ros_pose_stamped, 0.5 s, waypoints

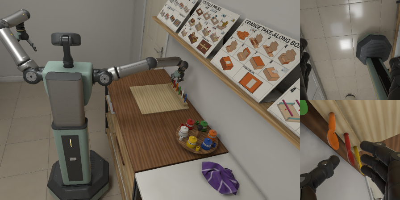R 369 -881 134, 44 1 -90, 20 97 11, 34, tips 0 -26 145, 23 25 146, 0 25 146, -23 25 146. L 490 413 319, 0 0 -100, 0 -100 0, 126, tips 0 76 145, 23 -74 147, 0 -74 147, -23 -74 147. Base. Camera -1278 -278 1104, 79 -18 -58, -14 -98 12
right_pose: {position: {x: 0.3686, y: -0.8806, z: 0.1336}, orientation: {x: 0.112, y: 0.968, z: 0.033, w: 0.222}}
right_gripper: {position: 0.0337}
right_thumb: {thumb_x: 0.0000, thumb_y: -0.0265, thumb_z: 0.1450}
right_index: {index_x: 0.0230, index_y: 0.0247, index_z: 0.1464}
right_middle: {middle_x: 0.0000, middle_y: 0.0249, middle_z: 0.1463}
right_ring: {ring_x: -0.0230, ring_y: 0.0251, ring_z: 0.1464}
left_pose: {position: {x: 0.4898, y: 0.4128, z: 0.3190}, orientation: {x: 1.000, y: 0.000, z: -0.001, w: 0.000}}
left_gripper: {position: 0.1261}
left_thumb: {thumb_x: 0.0000, thumb_y: 0.0757, thumb_z: 0.1449}
left_index: {index_x: 0.0230, index_y: -0.0741, index_z: 0.1465}
left_middle: {middle_x: 0.0000, middle_y: -0.0741, middle_z: 0.1465}
left_ring: {ring_x: -0.0230, ring_y: -0.0741, ring_z: 0.1465}
base: {forward: 0.0000, left: 0.0000, turn_left: 0.000}

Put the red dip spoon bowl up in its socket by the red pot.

right_pose: {position: {x: 0.3920, y: -0.8852, z: 0.0836}, orientation: {x: 0.112, y: 0.969, z: 0.031, w: 0.219}}
right_gripper: {position: 0.0246}
right_thumb: {thumb_x: 0.0000, thumb_y: -0.0199, thumb_z: 0.1450}
right_index: {index_x: 0.0230, index_y: 0.0183, index_z: 0.1464}
right_middle: {middle_x: 0.0000, middle_y: 0.0197, middle_z: 0.1463}
right_ring: {ring_x: -0.0230, ring_y: 0.0187, ring_z: 0.1464}
left_pose: {position: {x: 0.4900, y: 0.4126, z: 0.3189}, orientation: {x: 1.000, y: 0.000, z: -0.001, w: 0.000}}
base: {forward: -0.0001, left: 0.0000, turn_left: 0.000}
